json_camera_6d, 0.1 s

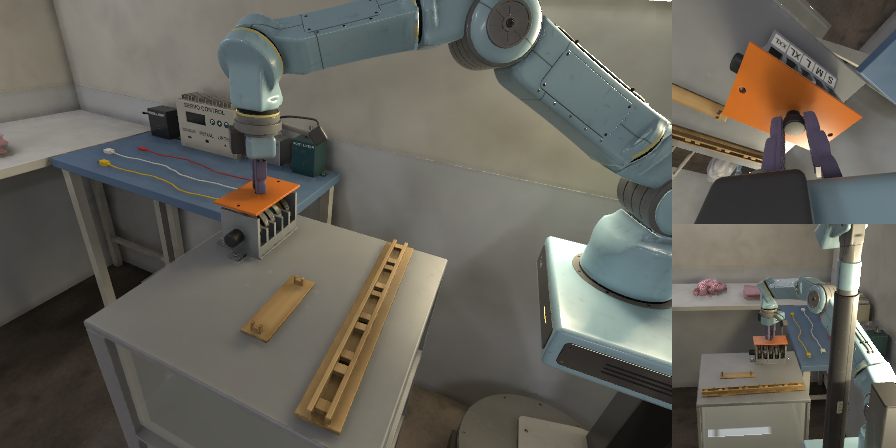R -124 -65 597, -7 87 49, -35 -49 80, 20. Base. Camera 356, 8 -87 -49
{"arm": {"position": [-0.124, -0.065, 0.597], "rotation": [-0.935, 0.113, -0.338, -0.348, -0.485, 0.802], "gripper": 0.020}, "base": [0.000, 0.000, 0.000]}

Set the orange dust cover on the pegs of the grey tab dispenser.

{"arm": {"position": [-0.123, -0.062, 0.598], "rotation": [-0.934, 0.109, -0.339, -0.348, -0.487, 0.801], "gripper": 0.000}, "base": [0.000, 0.000, 0.000]}
